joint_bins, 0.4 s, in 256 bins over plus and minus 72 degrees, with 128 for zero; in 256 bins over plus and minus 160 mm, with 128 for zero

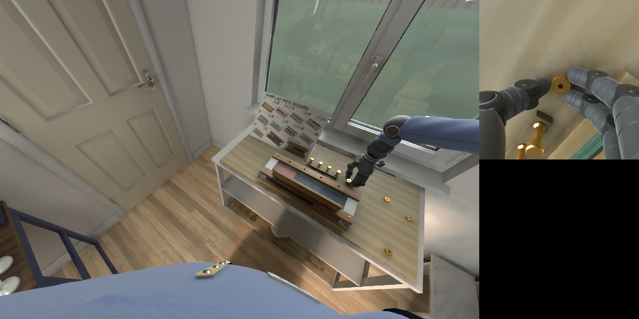R joints 98 54 -124 97 -62 1 -55, 737 -463 774, 0 0 -100, -99 -10 0, 18, tips 0 -22 176, 15 19 178, -15 17 178. Torso joints 705. Base. Camera 131 10 1517, 63 15 -76, 23 -97 -1

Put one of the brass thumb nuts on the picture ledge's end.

130 129 129 130 126 129 128 0 128 143 123 128 117 124 128 121 124 128 128 128 128
